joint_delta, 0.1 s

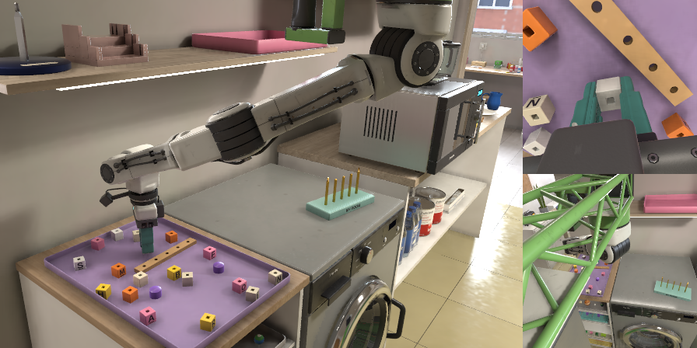R joints -65 69 104 53 -81 -67 125, 807 313 32, 0 0 -100, -89 46 0, 23. Torso joints 579. Base. Camera -88 896 624, 62 -70 -35, -74 -67 3

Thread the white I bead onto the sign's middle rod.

R479540511573485478433490
